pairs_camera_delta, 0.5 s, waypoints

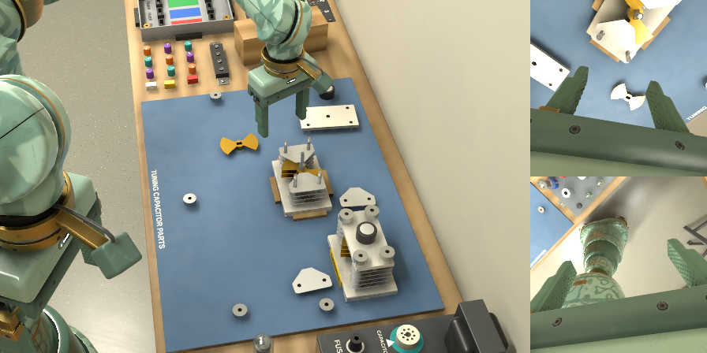R -178 115 654, 0 68 73, -30 70 -65, 110. L 30 -98 1299, 1 68 73, -83 41 -38, 70. Base. Camera 1864, 0 -68 -73

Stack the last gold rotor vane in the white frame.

R: position x=+0 y=+0 z=+0 | L: position x=-67 y=-1 z=+58 rotation rx=-0.1 ry=-39.7 rz=-42.3 grip=-39
